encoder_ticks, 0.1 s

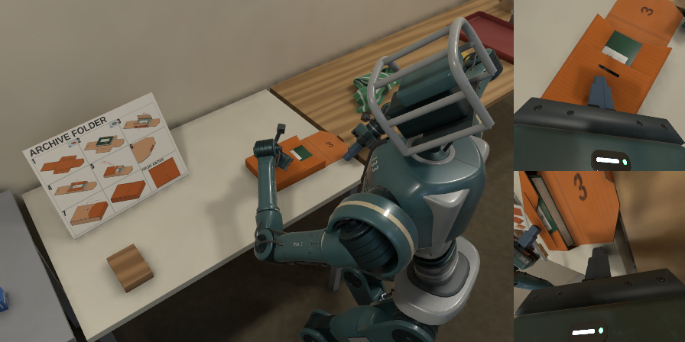R joints 21 96 -62 122 -52 19 16, 335 -299 16, 38 59 -71, -38 -60 -70, 0. L joints 46 3 -52 80 -127 69 -41, 501 -128 48, 17 -63 -76, -98 -1 -21, 0. Torso joints 340. Base. Camera -117 800 1098, 44 -56 -70, -81 -59 -3
2285,3135,1338,3432,1461,2260,2232,0,2572,2080,1462,2963,601,2838,1582,0,340,0,0,2048

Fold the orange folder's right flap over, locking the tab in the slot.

2288,3120,1354,3412,1445,2281,2253,0,2567,2076,1450,2934,595,2841,1575,0,339,0,0,2048
